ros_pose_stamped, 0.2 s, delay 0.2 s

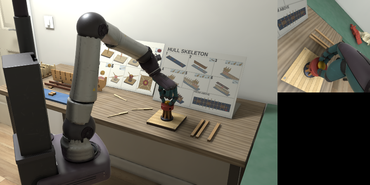R 486 102 903, 0 0 -100, 60 -80 0, 19, tips 15 29 124, 24 64 126, 6 63 125, -10 40 64, -21 39 58. Base. Camera -116 -873 1439, 39 83 -40, 90 -43 -1
pose: {position: {x: 0.4858, y: 0.1022, z: 0.9032}, orientation: {x: 0.948, y: 0.317, z: 0.000, w: 0.002}}
gripper: {position: 0.0193}
thumb: {thumb_x: 0.0147, thumb_y: 0.0293, thumb_z: 0.1243}
index: {index_x: 0.0240, index_y: 0.0639, index_z: 0.1256}
middle: {middle_x: 0.0064, middle_y: 0.0633, middle_z: 0.1251}
ring: {ring_x: -0.0097, ring_y: 0.0401, ring_z: 0.0641}
little: {little_x: -0.0212, little_y: 0.0391, little_z: 0.0580}
base: {forward: 0.0000, left: 0.0000, turn_left: 0.000}

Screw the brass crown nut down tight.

pose: {position: {x: 0.4857, y: 0.1022, z: 0.9035}, orientation: {x: 0.999, y: 0.042, z: -0.001, w: 0.002}}
gripper: {position: 0.0024}
thumb: {thumb_x: 0.0187, thumb_y: 0.0593, thumb_z: 0.1123}
index: {index_x: 0.0213, index_y: 0.0468, index_z: 0.1196}
middle: {middle_x: 0.0055, middle_y: 0.0495, middle_z: 0.1182}
ring: {ring_x: -0.0097, ring_y: 0.0401, ring_z: 0.0601}
little: {little_x: -0.0202, little_y: 0.0401, little_z: 0.0550}
